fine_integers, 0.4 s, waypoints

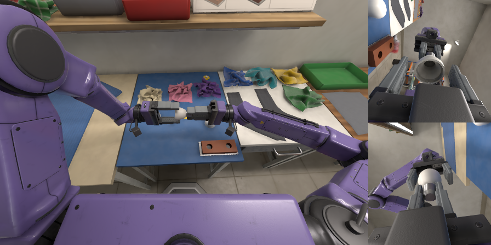R 401 -23 190, 0 100 0, 0 0 -100, 24. L 400 28 190, 0 -100 0, 0 0 100, 78. Base. Head 0 57. Camera 120 0 566, 54 0 -84, 0 -100 0
40072,-2282,19011,-15695,14,-9,2413,40048,2824,18964,15692,13,64,7819,0,0,0,4,10015

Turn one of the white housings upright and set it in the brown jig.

40070,-2262,19017,-15694,15,-9,1926,40065,2848,18943,15685,10,59,7019,1,0,-3,24,10022
